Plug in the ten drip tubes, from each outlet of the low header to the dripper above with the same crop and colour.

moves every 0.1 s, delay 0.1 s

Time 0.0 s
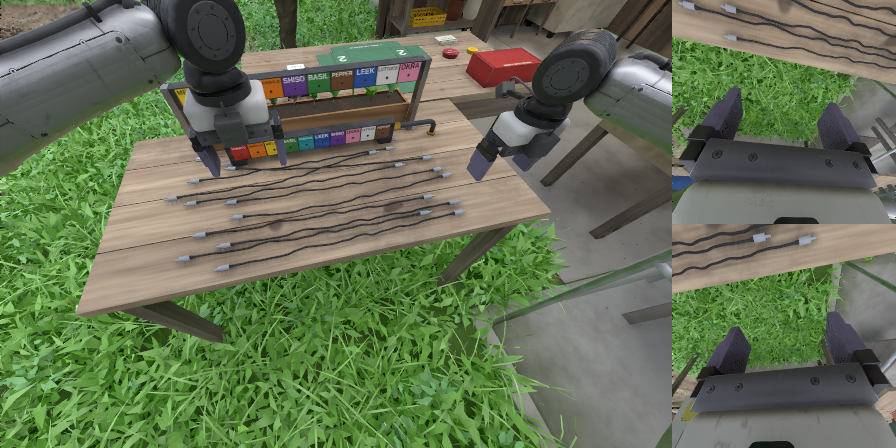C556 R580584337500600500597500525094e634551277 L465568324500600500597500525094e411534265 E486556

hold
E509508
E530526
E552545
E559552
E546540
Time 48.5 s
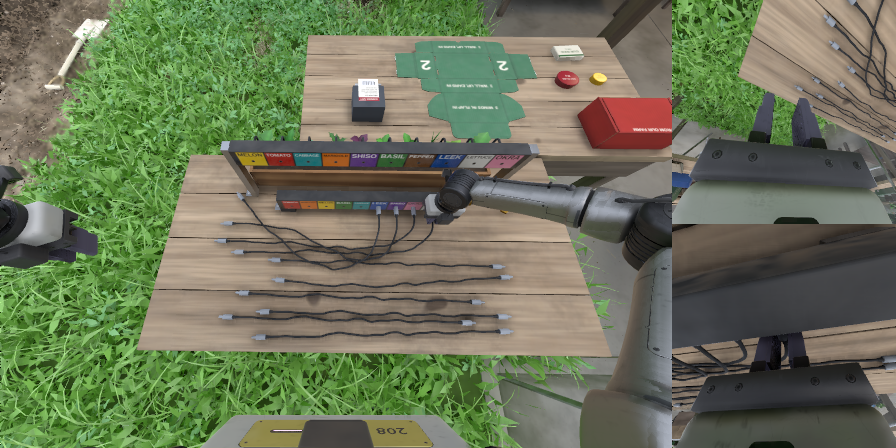C569 R575673322500600499600500499012e620578275 L388603277500600500594500534025e348566207 E500569

R501495521
R501495522
R501494523
R501495518
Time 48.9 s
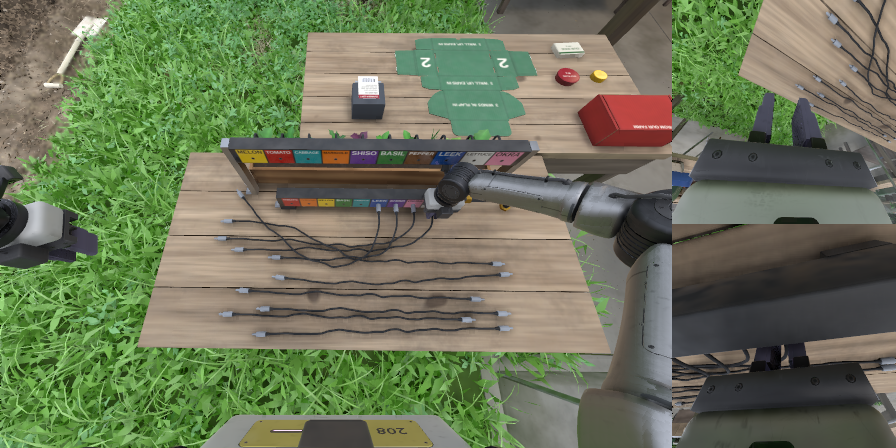C569 R575673325500600498600500499012e619579277 L388603277500600499594500534025e348566207 E500569

R501497509
R501499499503500500500
R500499497
hold
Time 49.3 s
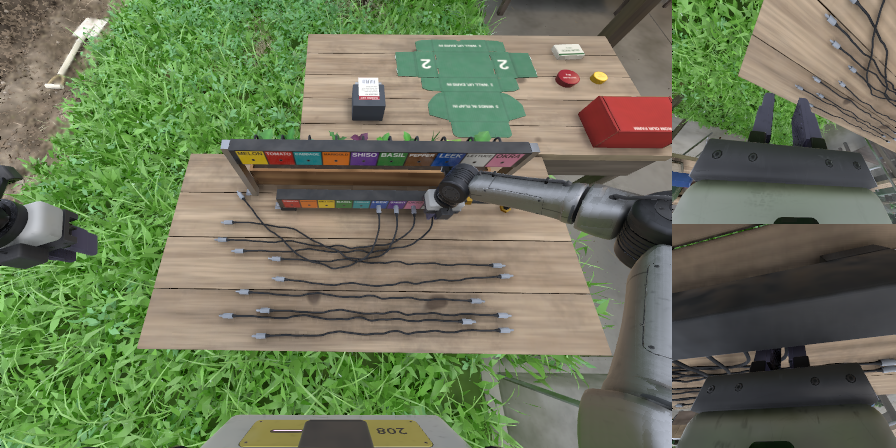C569 R575674323500600499600500499012e620579275 L388603277500600500594500534025e348566206 E500569

R500499498
hold
R500499498500500500513
hold
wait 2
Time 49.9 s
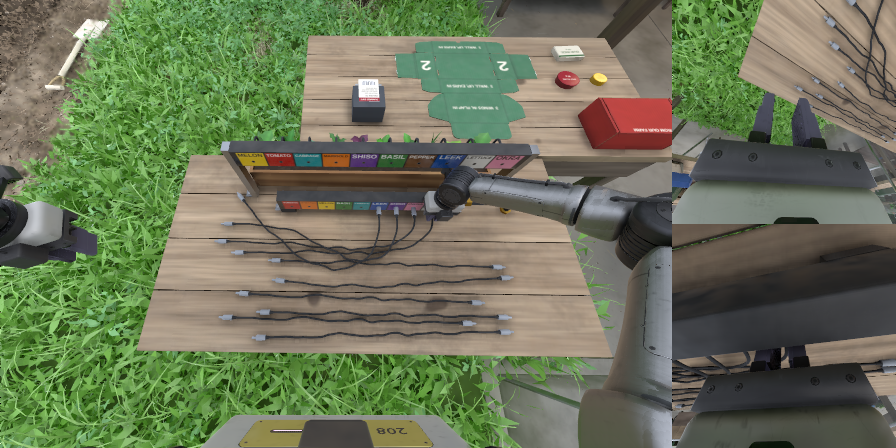C569 R575674324500600500600500499012e620579275 L388603277500600500594500534025e348566206 E500569

hold
hold
hold
hold
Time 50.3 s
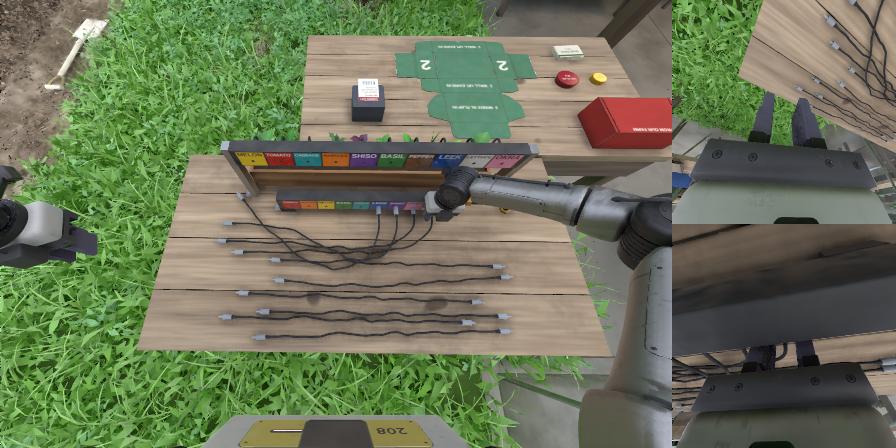C569 R575673323500600500600500499025e620579275 L388603277500600500594500534025e348566206 E500569

R500490493
R500479485500501500500
R503472471500503500500e521479483
R506473460500506500500
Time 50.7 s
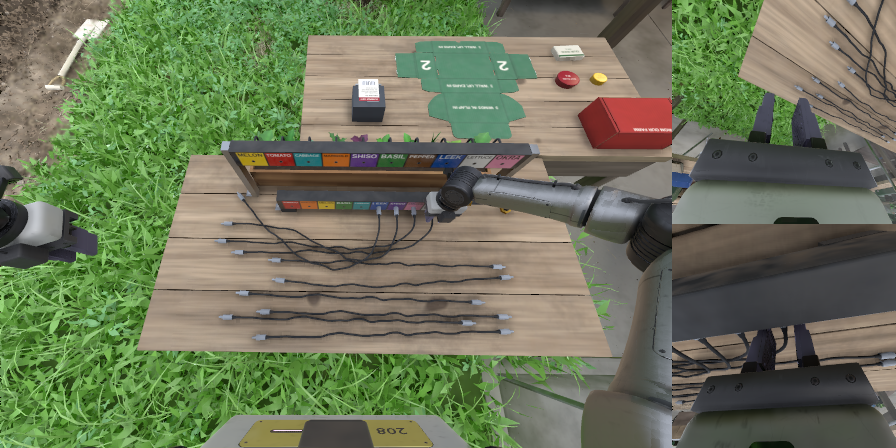C569 R575668319500600500600500498025e625574271 L388603277500600500594500534025e348566206 E500569

R513476458500511500500
R518481462500517500500
R521484466500520500500
R522485468499520500500
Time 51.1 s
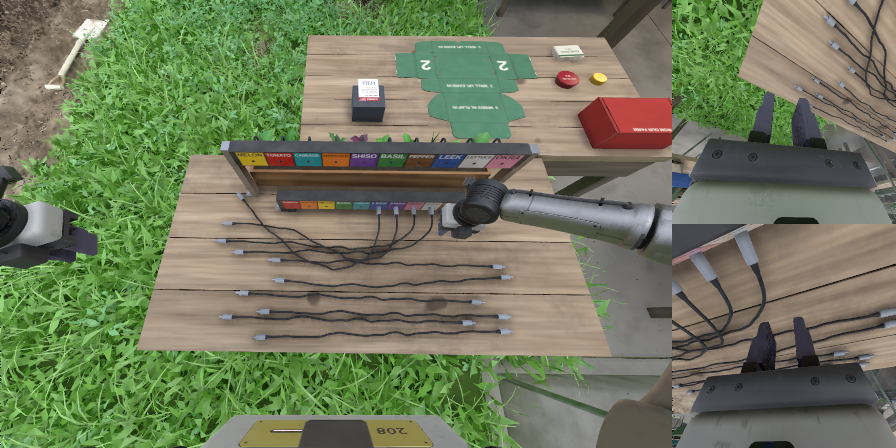C569 R581658303500600501598500480025e637570257 L388603277500600500594500534025e348566206 E500569

R522485469499520500500
R522486470500520500500
R522487472500520500500
R524487475500520500500
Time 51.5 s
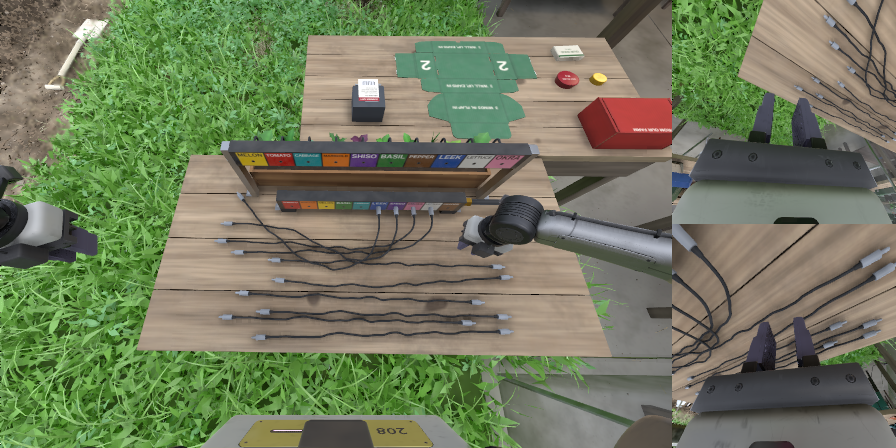C569 R590652290500600501588500453025e646569240 L388603277500600500594500534025e348566206 E500569

R526489480499520500500
R528491484499520500500
R531494491500520500500
R533496497500520500500
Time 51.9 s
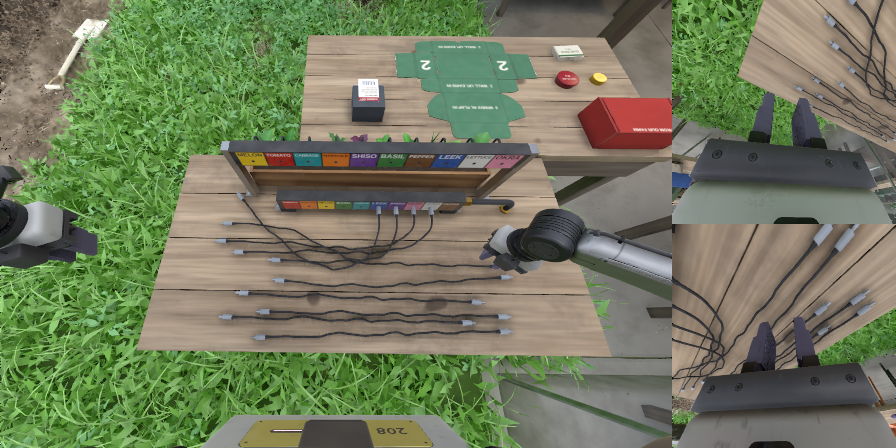C569 R601648282500600500571500430025e651568224 L388603277500600500594500534025e348566206 E500569

R534501503500520500500
R532506506500520500500
R527513506500520500500
R521519505500520500500
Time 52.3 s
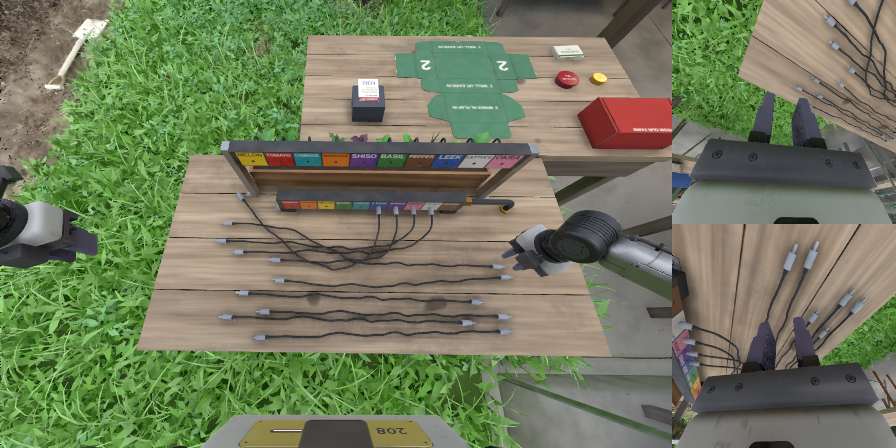C569 R614649283500600500548500412025e652569219 L388603277500600500594500534025e348566206 E500569

R514525504500520500500
R509530502500520500500
R504535501500520499500
R502537500500519499500
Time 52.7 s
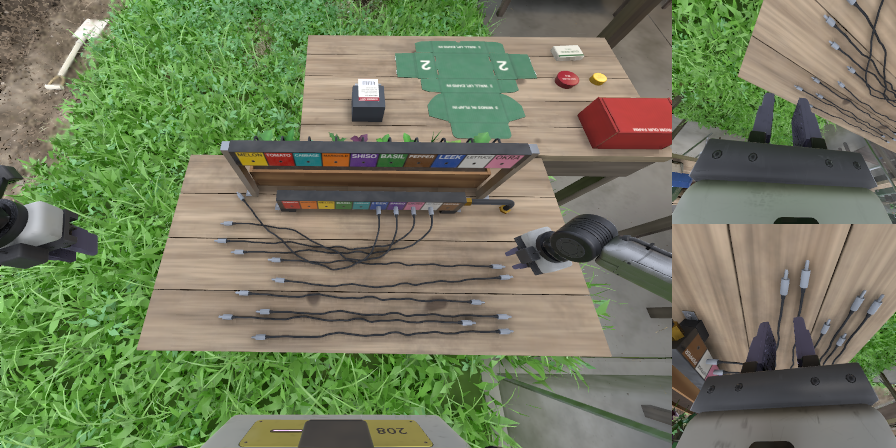C569 R620660285500600500521500402025e651571224 L388603277500600500594500534025e348566206 E500569

R500532501500516500500
R500523500500512500500
R500512500500507500500
hold
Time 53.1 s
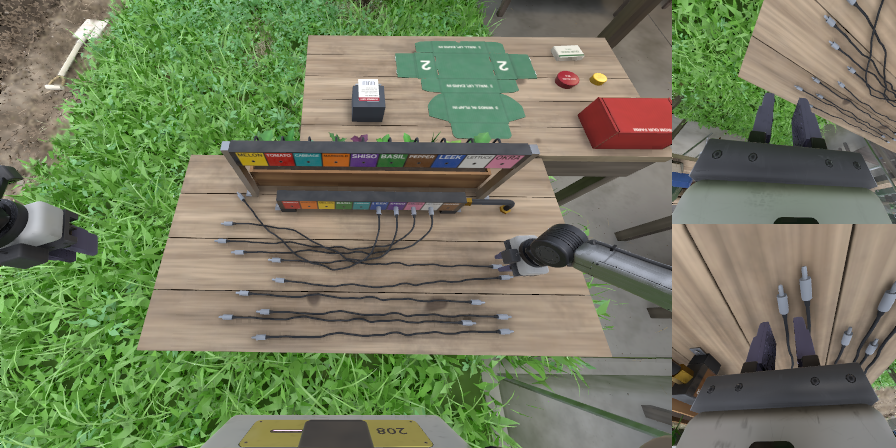C569 R620672285500600500499500400025e649574229 L388603277500600500594500534025e348566206 E500569

hold
R500500500
R500502500
R500511500
R500521500500501500500
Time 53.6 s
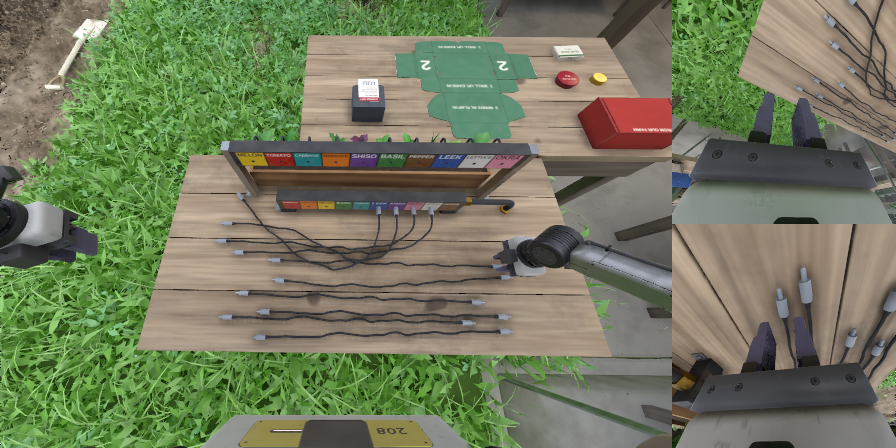C569 R620673285500600500499500400025e649574230 L388603277500600500594500534025e348566206 E500569

R500527501
R499525501501501500500
R500516500
hold
